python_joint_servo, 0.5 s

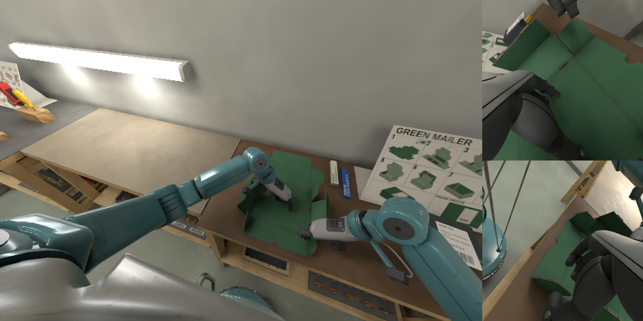R joints 25 37 -35 124 61 -89 -33, 335 -143 84, 0 -15 -99, 6 99 -15, 29, tips 15 16 107, 16 78 108, 6 43 74. L joints 43 11 -48 81 58 -76 -45, 449 0 29, 0 6 -100, -3 100 6, 72, tips 15 12 123, 16 -106 123, 7 -44 74. Torso joints 351. Base. Head 19 47. Camera 129 26 587, 65 22 -73, 32 -95 0
right.servo_j([0.441, 0.644, -0.603, 2.169, 1.072, -1.556, -0.572])
right.gripper.move(0.029)
right.move_thumb(0.015, 0.016, 0.107)
right.move_index(0.016, 0.078, 0.108)
right.move_middle(0.006, 0.043, 0.074)
left.servo_j([0.750, 0.188, -0.831, 1.412, 1.007, -1.324, -0.787])
left.gripper.move(0.072)
left.move_thumb(0.015, 0.012, 0.123)
left.move_index(0.016, -0.106, 0.123)
left.move_middle(0.007, -0.044, 0.074)
torso.move(0.351)
base.move(0.000, 0.000, 0.000)
head.move(0.330, 0.818)

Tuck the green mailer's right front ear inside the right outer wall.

right.servo_j([0.420, 0.633, -0.645, 2.122, 1.031, -1.528, -0.611])
right.gripper.move(0.030)
right.move_thumb(0.016, 0.016, 0.107)
left.servo_j([0.732, 0.170, -0.841, 1.330, 1.002, -1.266, -0.847])
left.move_thumb(0.015, 0.013, 0.123)
left.move_index(0.016, -0.105, 0.123)
